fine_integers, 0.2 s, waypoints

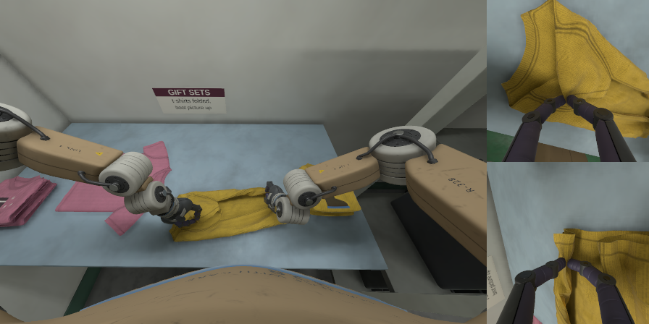R 392 -95 33, 61 12 -79, -79 -5 -61, 0, tips 0 -10 144, 0 6 143. L 286 172 48, 12 -22 -97, 59 -77 24, 0, tips 0 6 147, 0 -10 148. Base. Head 0 52. Camera 93 1 623, 61 0 -79, 0 -100 0
39218,-9511,3294,-18912,17193,-5227,0,0,-996,14429,0,610,14309,28597,17183,4789,27414,9302,625,0,0,572,14731,0,-969,14820,0,0,0,15,9076

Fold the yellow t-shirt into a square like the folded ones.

39209,-9524,3270,-18922,17194,-5222,0,0,1203,13230,0,-2179,12619,28661,17187,4781,27402,9313,631,0,0,-2242,12903,0,3130,12067,14,2,-1,8,9076
